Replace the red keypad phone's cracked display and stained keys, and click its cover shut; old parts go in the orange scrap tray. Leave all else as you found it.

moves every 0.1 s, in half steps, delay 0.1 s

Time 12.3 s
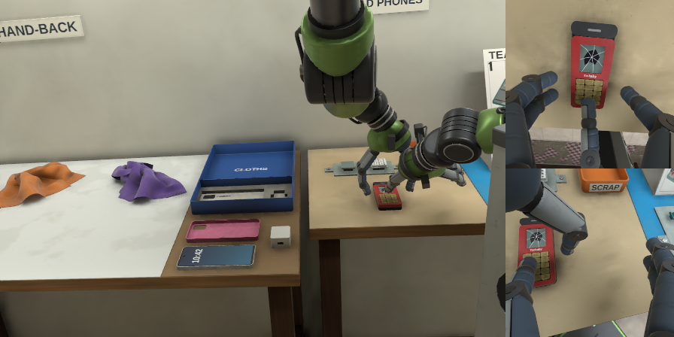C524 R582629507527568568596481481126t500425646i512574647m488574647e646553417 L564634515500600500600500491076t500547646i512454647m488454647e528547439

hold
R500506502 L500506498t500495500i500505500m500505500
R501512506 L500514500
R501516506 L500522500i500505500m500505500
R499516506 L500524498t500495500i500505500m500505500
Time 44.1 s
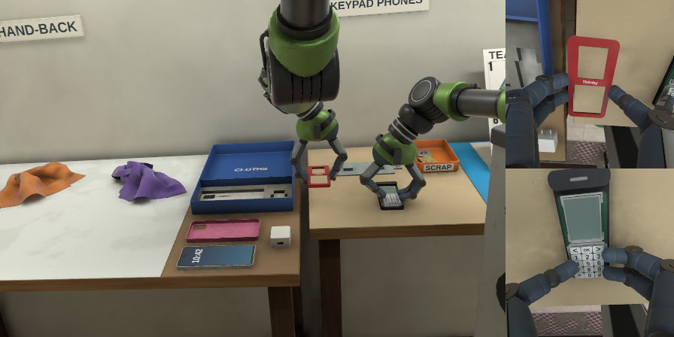C524 R566640512497600500600503491025t500479629i512521631m488521631e619560435 L527627523500600500600500491043t500530645i512470646m488469646e514547441

R502466498t500495500i500505500m500505500
R506446499t500488502i500512502m500512503
R524432508t500481513i500519513m500519514
R548428520t500486514i500514513 L504498497
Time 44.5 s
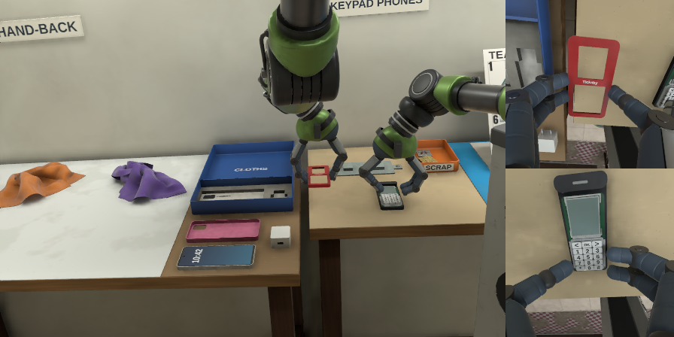C524 R567634512497600500600503491048t500467633i512532635m488532635e620560433 L527627523500600500600500491043t500530645i512470646m488469646e514547441

R579442535500502498500t500492510i500508509 L525500493
R606460546501502496500t500495505i500504504 L553504489
R621476554t500497502 L586506481
R626484555501500494500i500502501m500500501 L612508476
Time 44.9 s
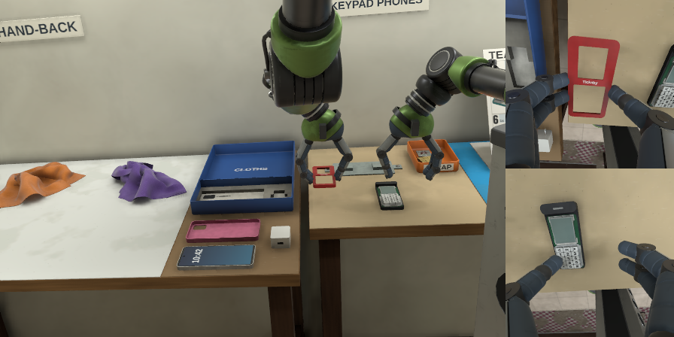C524 R580626519498600500599502490069t500457644i512543645m488543645e619560433 L533628522500600500600500491043t500530645i512470646m488469646e517547440

R610488547 L627510473502502500500
R588492537 L633512472
R557494524 L625520474
L610528476
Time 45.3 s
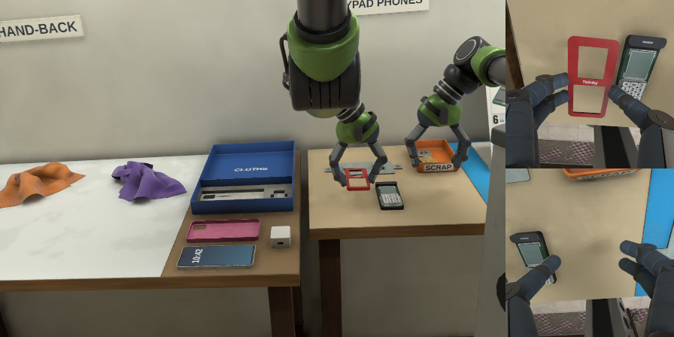C524 R596625526499600500600501490070t500456644i512543645m488543645e618560438 L553630518500600500600500490043t500530645i512470646m488469646e524549438

L586534481
L562534485
L539524489
hold
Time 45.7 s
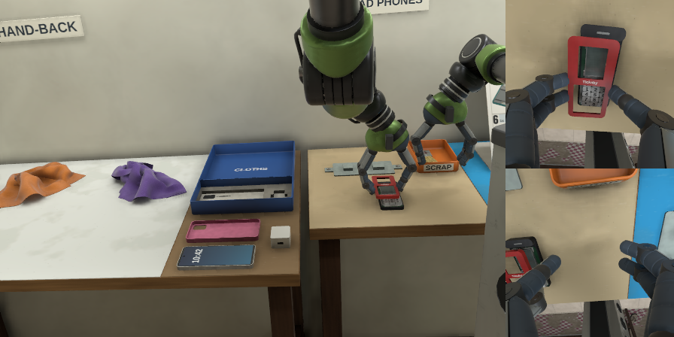C524 R597625526500600500600500490070t500456644i512543645m488543645e618560438 L564635516500600500599500490043t500530645i512470646m488469646e528548439

L508504497
hold
hold
hold
L497502496
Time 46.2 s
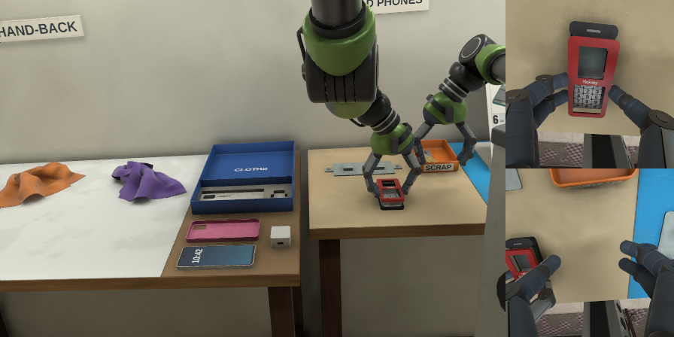C524 R597625526500600500600500490070t500456644i512543645m488543645e617560438 L566636516500600501599500490043t500530645i512470646m488469646e529547439

L497508496
L497512494
L497512496
L499512496
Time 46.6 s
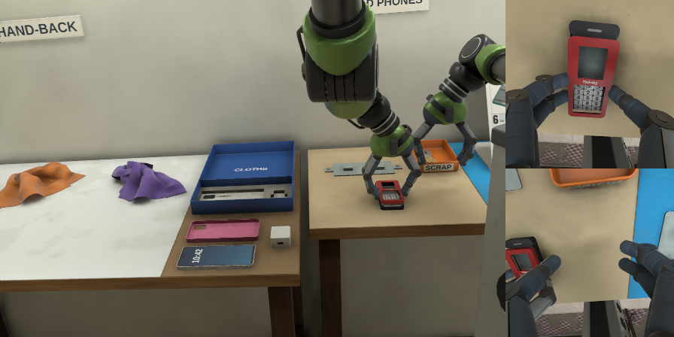C524 R597625526500600500600500490070t500456644i512543645m488543645e618560438 L566637515500600501599500490043t500530645i512470646m488469646e529547440

L499510496
L499510496
L499510496
L500510498
